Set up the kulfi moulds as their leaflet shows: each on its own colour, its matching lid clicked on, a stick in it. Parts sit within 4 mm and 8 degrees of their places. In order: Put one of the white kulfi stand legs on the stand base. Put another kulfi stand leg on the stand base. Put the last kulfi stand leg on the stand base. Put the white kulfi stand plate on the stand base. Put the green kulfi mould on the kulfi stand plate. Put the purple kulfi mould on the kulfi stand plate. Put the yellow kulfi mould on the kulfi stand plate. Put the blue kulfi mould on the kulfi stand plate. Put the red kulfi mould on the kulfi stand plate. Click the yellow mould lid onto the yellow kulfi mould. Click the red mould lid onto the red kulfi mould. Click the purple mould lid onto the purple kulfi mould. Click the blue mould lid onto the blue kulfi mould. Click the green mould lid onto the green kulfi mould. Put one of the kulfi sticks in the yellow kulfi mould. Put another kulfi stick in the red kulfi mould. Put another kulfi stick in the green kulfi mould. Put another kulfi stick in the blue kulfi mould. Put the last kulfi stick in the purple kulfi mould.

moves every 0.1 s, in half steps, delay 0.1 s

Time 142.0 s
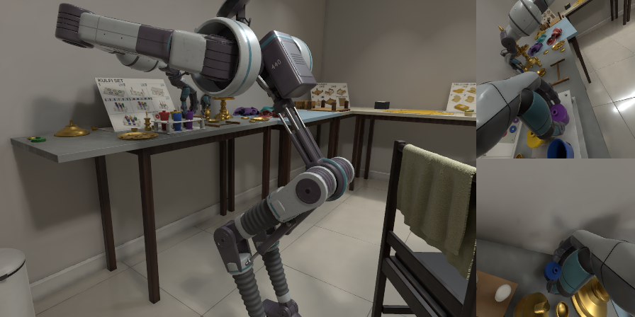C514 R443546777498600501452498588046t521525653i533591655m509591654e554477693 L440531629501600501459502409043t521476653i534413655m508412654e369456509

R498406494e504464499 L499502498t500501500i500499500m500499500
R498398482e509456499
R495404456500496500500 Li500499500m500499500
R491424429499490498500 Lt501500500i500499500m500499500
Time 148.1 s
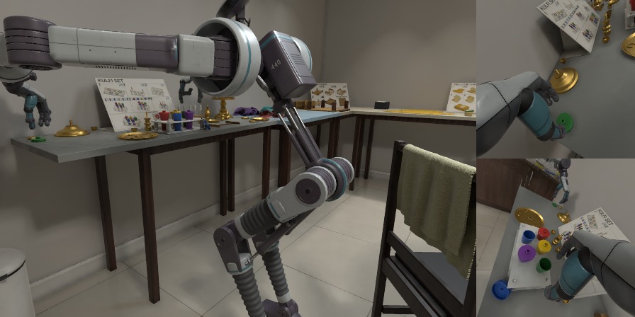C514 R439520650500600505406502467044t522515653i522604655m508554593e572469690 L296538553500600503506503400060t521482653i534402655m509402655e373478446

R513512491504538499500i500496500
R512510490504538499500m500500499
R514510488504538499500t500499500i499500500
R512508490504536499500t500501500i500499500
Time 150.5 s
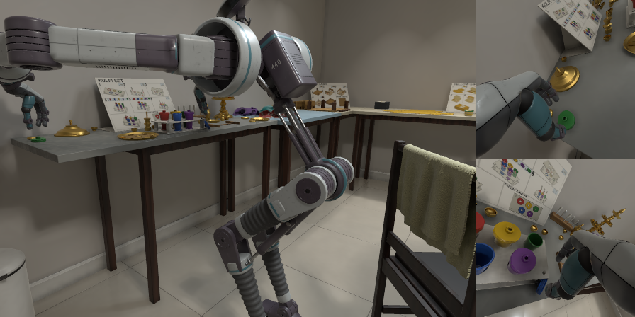C514 R457533639516598509474496597039t521517653i521599655m508554593e531455688 L295538552500600502507502400060t521482653i534402655m509402655e373478446

R510508493e472478490
R503502498499506496500
hold
hold
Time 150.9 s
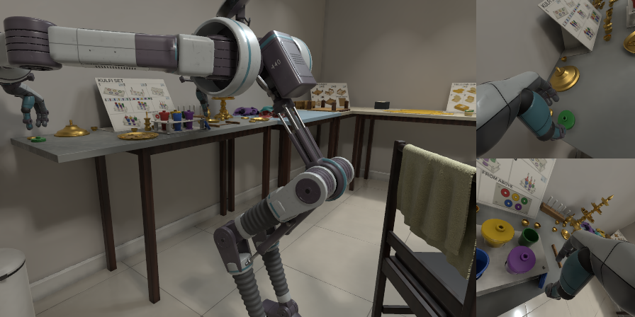C514 R459534638518598507486495599039t521517653i521599655m508554593e528452687 L295538552500600502507502400060t521482653i534402655m509402655e373478446

hold
R503518501e495490496
R504536502e487486492
R504544502e489496498
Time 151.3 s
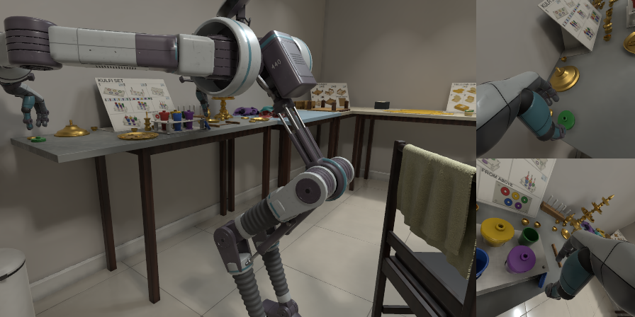C514 R459537638518598507486495599039t521517653i521599655m508554593e526450686 L295538552500600502507502400060t521482653i534402655m509402655e373478446

R502540503e491512501
R504538502e492518503
R504534502
R504530502
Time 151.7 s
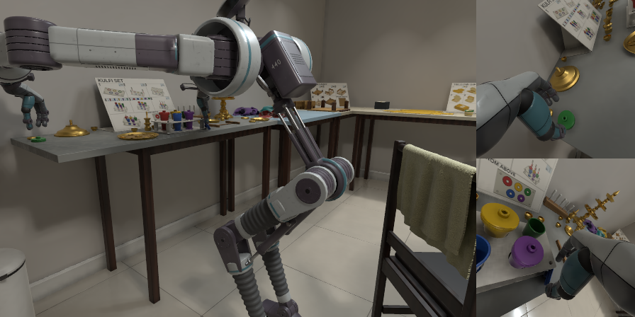C514 R460545638519598507486495599039t521517653i521599655m508554593e525453687 L295538552500600502507502400060t521482653i534402655m509402655e373478446

R504526502
R503516501
hold
R500500500
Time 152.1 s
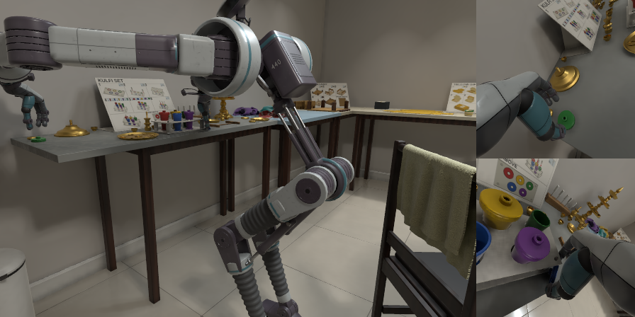C514 R460550638518598507486495599039t521517653i521599655m508554593e524456687 L295538552500600502507502400060t521482653i534402655m509402655e373478446

Rt500501500i500498500
Rt500505500i500495500
Rt500508500i501491500
Rt500511500i501489500
Rt500511500i501489500
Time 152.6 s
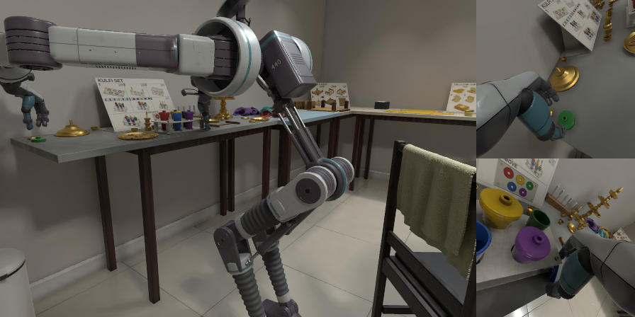C514 R460550638518598507486495599031t521522653i522593655m508554593e524456687 L295538552500600502507502400060t521482653i534402655m509402655e373478446

Rt500500499i500498499m500500499
Rt501503499i501494499m500500497
Rt501505498i501493498m501499496
Rt501508499i501492499m501500496
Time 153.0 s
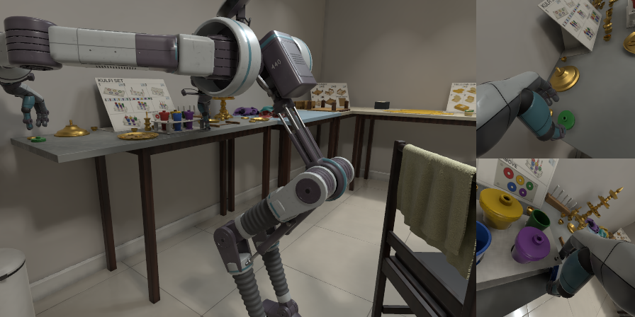C514 R460550638518598507486495599031t522522653i522592655m508554591e524456687 L295538552500600502507502400060t521482653i534402655m509402655e373478446

Rm500500496
Ri500493499m500500496
Rm500500496
hold
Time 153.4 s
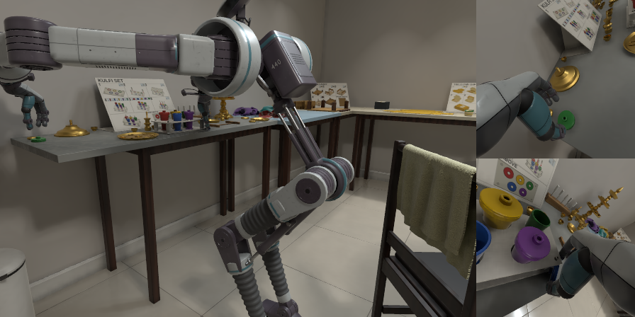C514 R460550638518598507486495599030t522522653i522591655m509554586e524456687 L295538552500600502507502400060t521482653i534402655m509402655e373478446

Rm500500496
hold
Rm500500496
hold
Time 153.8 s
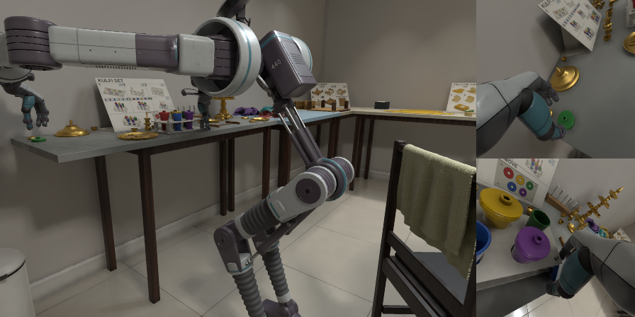C514 R460550638518598507486495599030t522522653i522591655m509554582e524456687 L295538552500600502507502400060t521482653i534402655m509402655e373478446

R501500502
R514498510m500502498
R525492524
R528480546e574488511
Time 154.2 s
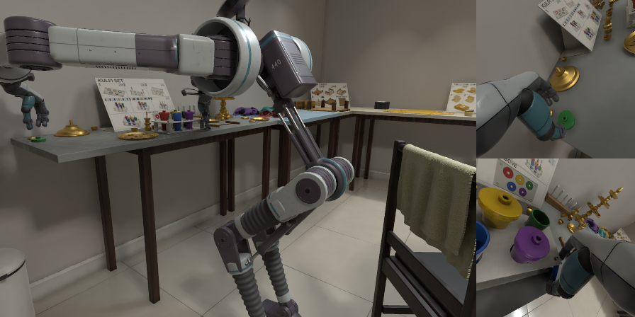C514 R462549640519598507486495599030t522522653i522591655m509555579e529456688 L295539552500600502507503400060t521482653i534402655m509402655e373478446

R520470563499500503500e589482508
R500468569497498509500
R481476565495496518500
R471484555493494526500
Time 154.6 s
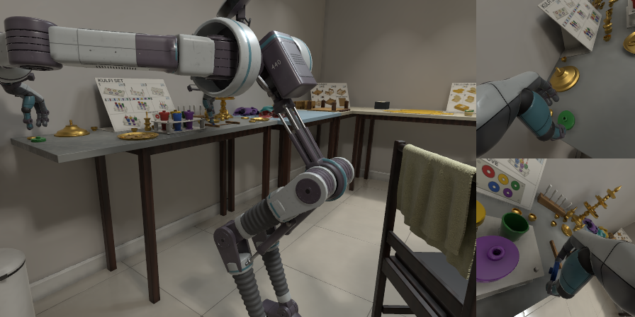C514 R464544652514599506485497599031t522522653i522591655m509556579e548455690 L295538552500600503507503400060t521482653i534402655m509402655e373478446

R472492545492492534500
R475496535489492538500
R478498532488492539500e600538496
R477498530489492541500e594536490
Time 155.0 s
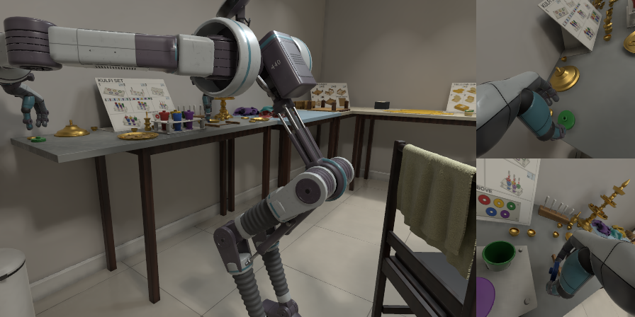C514 R457542661492600499481500598031t522522653i522591655m509556579e567462690 L295538552500600502507503400060t521482653i534402655m509402655e373478446

R477498530489492541500
R477500527488492539500
R478500529488492539500
R480502528489492541500
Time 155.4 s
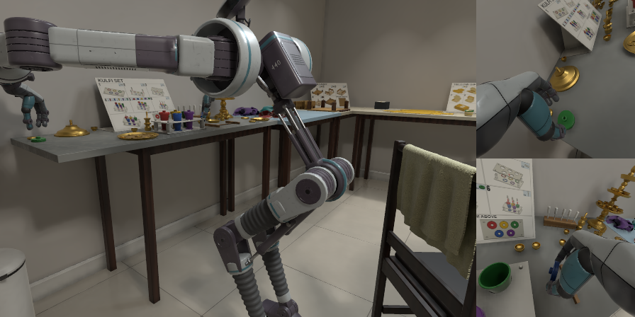C514 R451542666466594490475502597031t522522653i522591655m509556579e584470687 L295538552500600503507503400060t521482653i534402655m509402655e373478446

R480502528489492541500
R477504527489492541500
R474508529488492539500
R473514532486492540500t499507499
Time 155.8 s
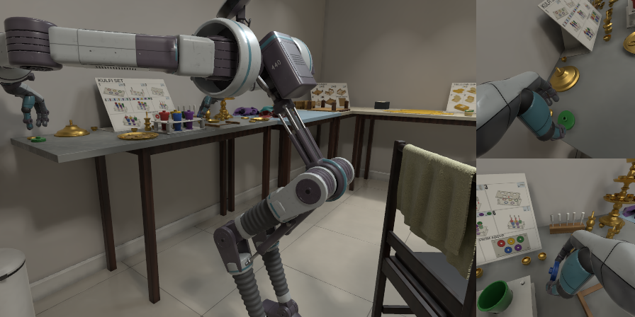C514 R446541672443580480469501595031t522522653i522591655m509556579e596478684 L295538552500600502507503400060t521482653i534402655m509402655e373478446

R474520534486492540500e527522490
R476528533489492538500
R478532529490492533500
R489526517492496520500
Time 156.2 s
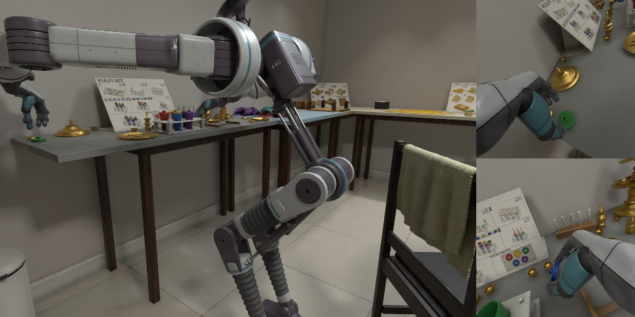C514 R439545679426561471463500593031t521523653i522591655m509556579e598482682 L295538552500600502507503400060t521482653i534402655m509402655e373478446

R496512505497498509500
R499500498499500503500
hold
hold
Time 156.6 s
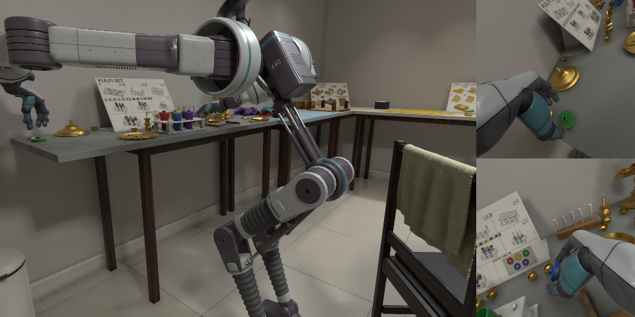C514 R438546680423556468462500592031t521523653i522591655m509556579e599483682 L295538552500600502507502400060t521482653i534402655m509402655e373478446

R499512498
R501522497
R504524499
R507516503
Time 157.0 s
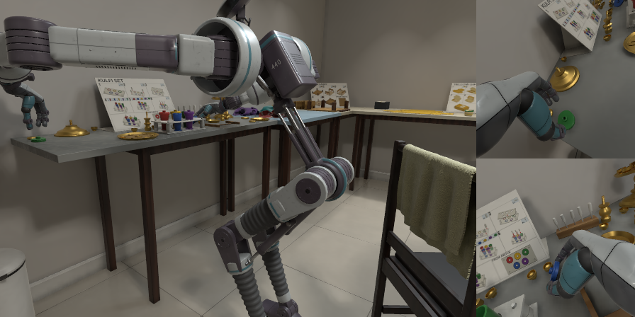C514 R438549680423556468462500592031t521523653i522591655m509556579e598484683 L295538552500600502507502400060t521482653i534402655m509402655e373478446

R509512503
R511510505
R509512506
R508512504
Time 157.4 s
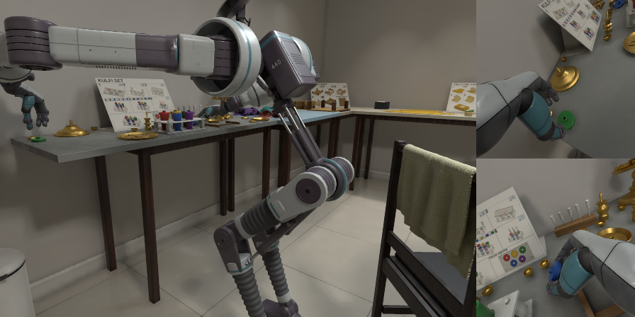C514 R440552680423555468462500592031t521523653i522591655m509556579e599485682 L295538552500600502507503400060t521482653i534402655m509402655e373478446

hold
R503502501t502507499
hold
hold
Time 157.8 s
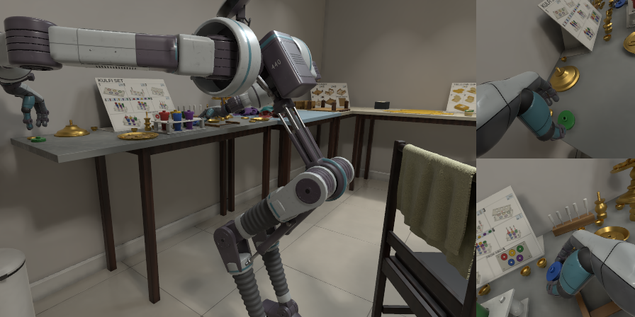C514 R441553681423556468462500592030t521523653i522591655m509556579e600485682 L295538552500600502507502400060t521482653i534402655m509402655e373478446

Rt500505500i501494500
Rt499502500i500498500
Rt499499500i500501500
hold
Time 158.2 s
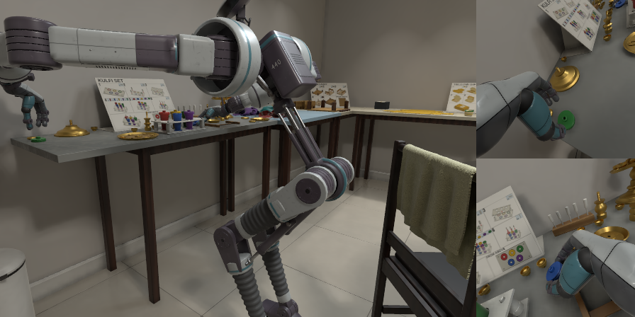C514 R441553681423556468462500592031t521523653i522591655m509556579e600485682 L295538552500600502507502400060t521482653i534402655m509402655e373478446

Rt500499500i500501500
Rt500499500i500501500
Rt500497500i500503500
Rt500493500i500507500m500499504
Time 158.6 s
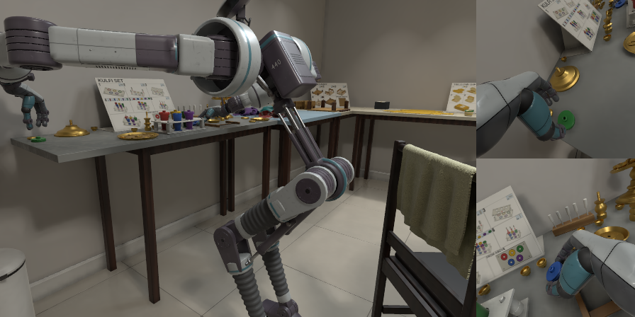C514 R441553681423556468462500592034t521521653i522594655m509556579e600485682 L295538552500600502507502400060t521482653i534402655m509402655e373478446

Rt500495500m500500507
Ri500504500m500500507
Rm500500508
Rm500500506
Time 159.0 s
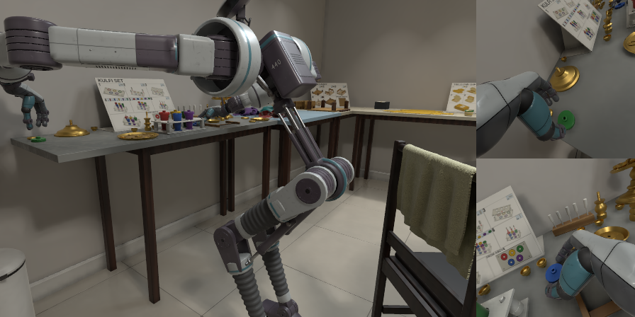C514 R441553681423556468462500592041t521516653i522600655m509555586e600485682 L295538552500600502507502400060t521482653i534402655m509402655e373478446

Rm500499506
hold
hold
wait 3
Re503508498
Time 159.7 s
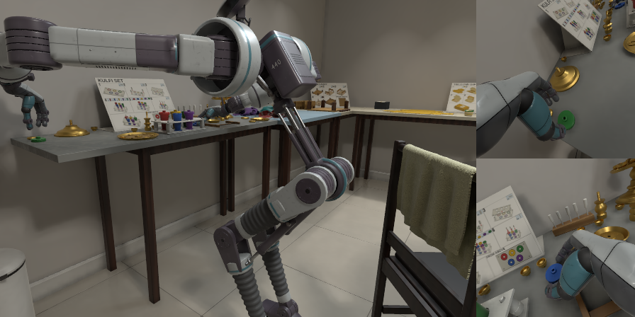C514 R441553681423556468462500592041t521516653i522600655m509554592e600485682 L295538552500600502507502400060t521482653i534402655m509402655e373478446

hold
Re505512497
Re507518496
R500502500
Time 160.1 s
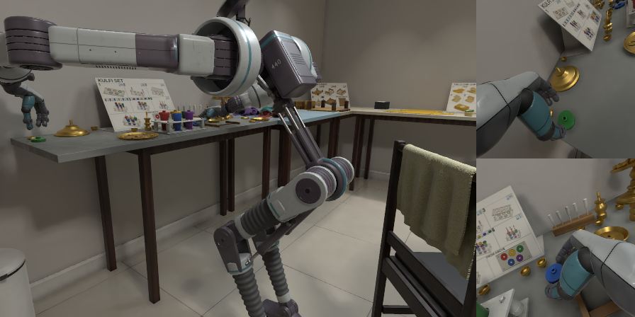C514 R441553681423556468462500592041t521516653i522600655m509554592e601488681 L295538552500600502507502400060t521482653i534402655m509402655e373478446

Re505514497
hold
Re505512497
hold
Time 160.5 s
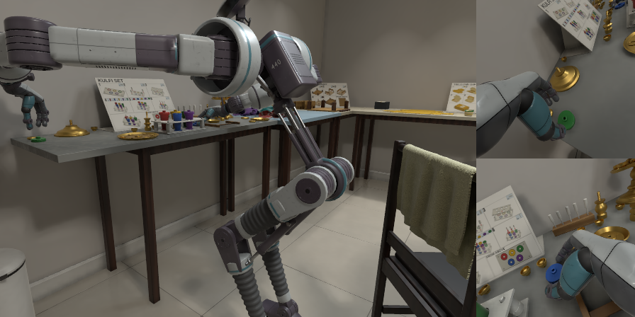C514 R441553681423556468462500592041t521516653i522600655m509554592e602490681 L295538552500600502507502400060t521482653i534402655m509402655e373478446

Re507516496
hold
Re507516496
hold
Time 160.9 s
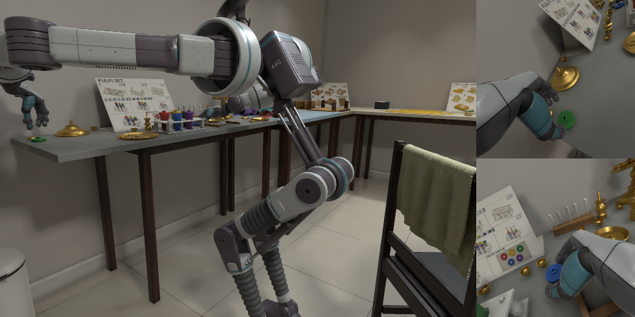C514 R441553681423556468462500592041t521516653i522600655m509554592e603493680 L295538552500600502507502400060t521482653i534402655m509402655e373478446

Re502514496
hold
Re504516495
hold
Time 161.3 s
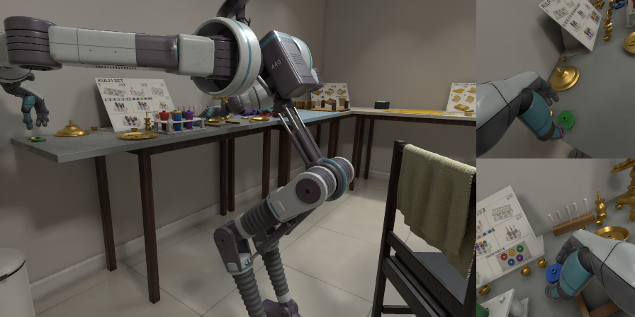C514 R441553681423556468462500592041t521516653i522600655m509554592e604495679 L295538552500600502507502400060t521482653i534402655m509402655e373478446

Re508518494
hold
Re504518495
hold
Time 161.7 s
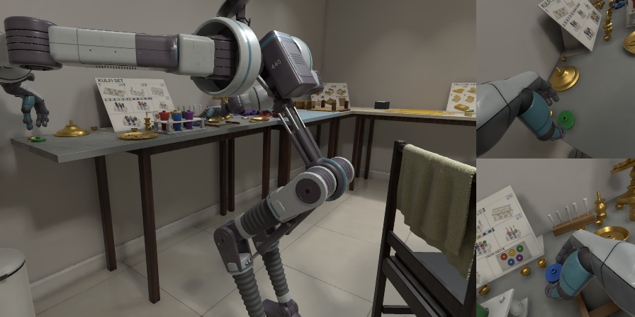C514 R441553681423556468462500592041t521516653i522600655m509554592e605499678 L295538552500600502507502400060t521482653i534402655m509402655e373478446

Re504516495
Re506518494
hold
Re506518494
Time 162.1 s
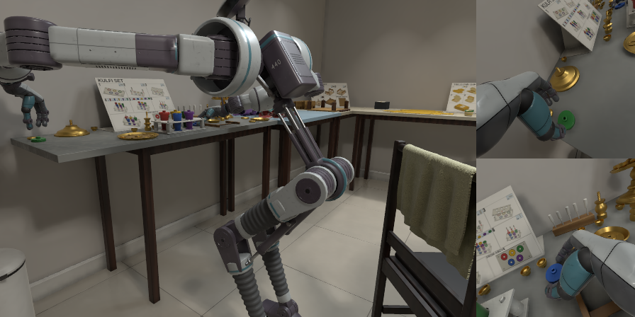C514 R441553681423556468462500592041t521516653i522600655m509554592e605502677 L295538552500600502507503400060t521482653i534402655m509402655e373478446

hold
Re504524492
hold
R499502498e504526492
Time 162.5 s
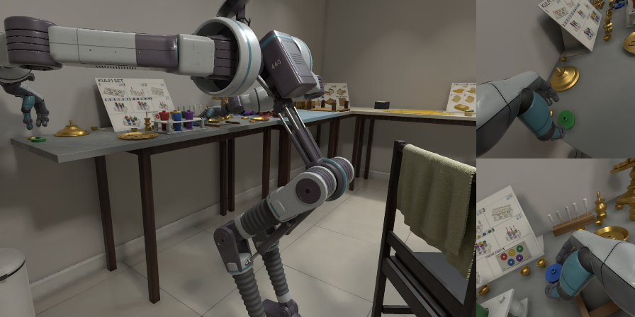C514 R441553681423556468462500592041t521516653i522600655m509554592e606505676 L295538552500600502507502400060t521482653i534402655m509402655e373478446

Re503528491
Re505528489
Re505526489
Re505528489
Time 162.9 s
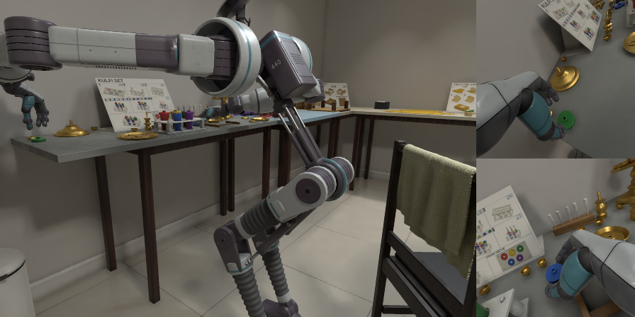C514 R441553681423556468462500592041t521516653i522600655m509554592e607511674 L295538552500600503507503400060t521482653i534402655m509402655e373478446

Re502530489
Re504532488
Re503534486
Re504536485
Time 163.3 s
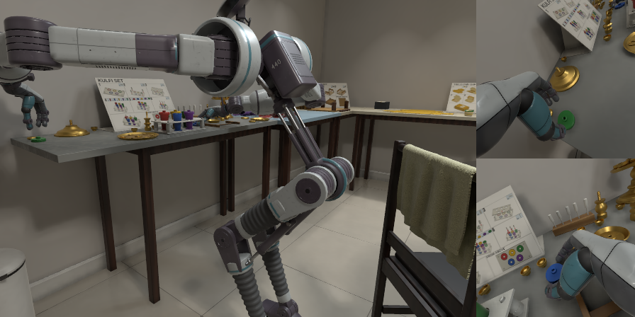C514 R441553681423556468462500592041t521516653i522600655m509554592e608517672 L295538552500600502507502400060t521482653i534402655m509402655e373478446

Re503540483
Re502542482
Re500544481
Re498546479
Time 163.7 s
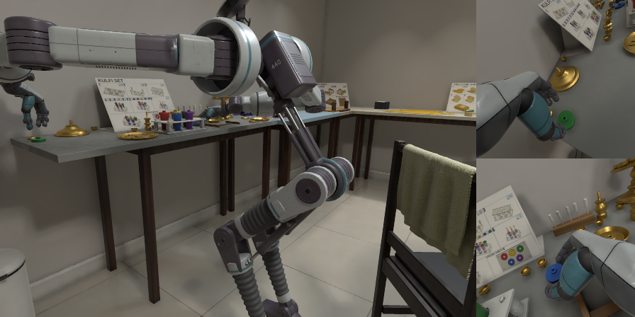C514 R441553681423556468462500592041t521516653i522600655m509554592e608525668 L295538552500600502507503400060t521482653i534402655m509402655e373478446

R499502498e497548478
Re495552474
Re494554473
Re493556471
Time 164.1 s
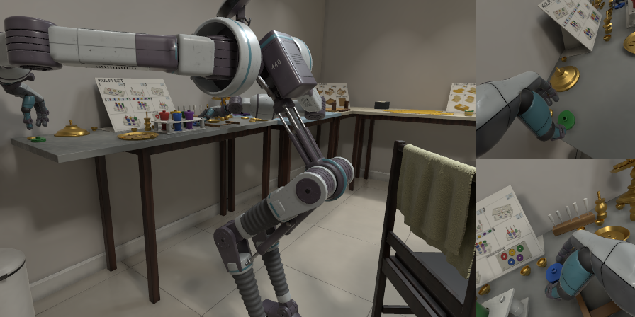C514 R441553681423556468462500592041t521516653i522600655m509554592e607536663 L295538552500600503507503400060t521482653i534402655m509402655e373478446

Re489556469
Re488558467
Re485558467
R503486501e491534479
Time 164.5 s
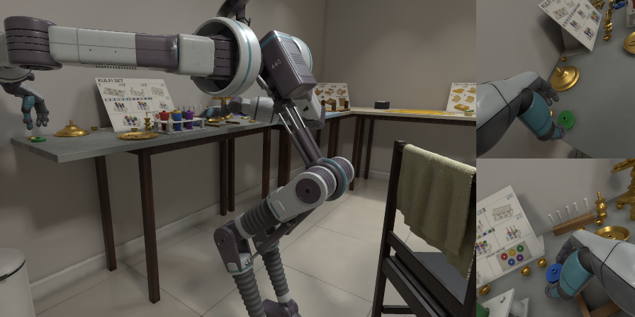C514 R441553681423556468462500592041t521516653i522600655m509554592e605547657 L295538552500600503507503400060t521482653i534402655m509402655e373478446

R508464504e503498501
R510460508506492501500
R507470507512480499500
R503480508516472499500
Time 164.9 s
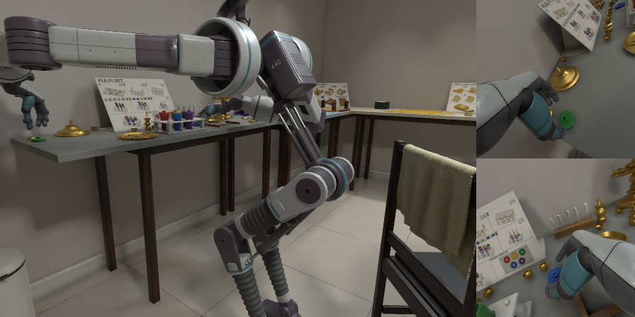C514 R443547682424556467458498591041t521516653i522600655m509554592e607541660 L295538552500600502507502400060t521482653i534402655m509402655e373478446

R501482509517468501500
R502484506517466501500
R503486508520466501500
R502486511520466501500
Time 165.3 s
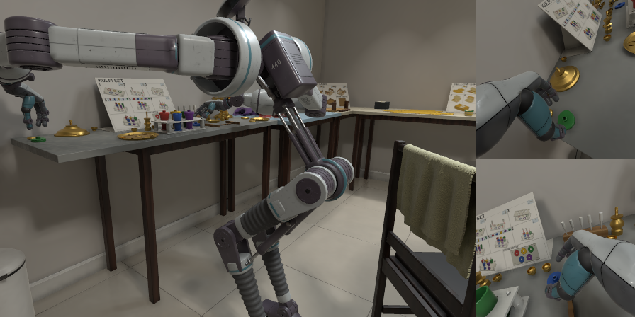C514 R443544682433562458439487578041t521516653i522600655m509554592e609520669 L295538552500600502507502400060t521482653i534402655m509402655e373478446

R502486511519466500500
R502484511517468501500
R501484509517468501500
R501486504513476501500
